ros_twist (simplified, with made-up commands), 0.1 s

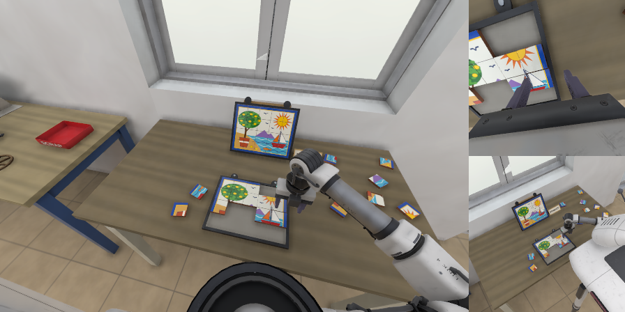R 599 -79 68, 0 -1 -100, 0 -100 1, 66. Base. Camera 248 22 634, 68 18 -71, 26 -97 0

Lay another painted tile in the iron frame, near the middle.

twist: {linear: {x: 0.000, y: 0.000, z: 0.000}, angular: {x: 0.00, y: 0.00, z: 0.00}}
gripper: {position: 0.066}
cmd_vel: {linear: {x: 0.071, y: -0.160}, angular: {z: -0.09}}
